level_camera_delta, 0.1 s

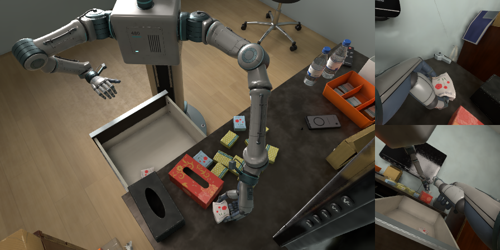R -375 899 780, 62 63 -47, 36 -76 -54, 0, tips 65 96 79, 22 70 106, 5 73 112, -12 68 107, -31 62 93. L 98 874 221, -67 72 -21, -31 0 95, 27, tips 15 -10 122, 15 -69 123, 7 -36 85, -8 -31 76, -18 -32 68. Camera 1555, -3 83 56, 100 3 0

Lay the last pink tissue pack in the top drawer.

R500500500t500500500i500501500m501500500l501500499 L474467524500500500485t500498500i501504499m500500500r500500500l500500501
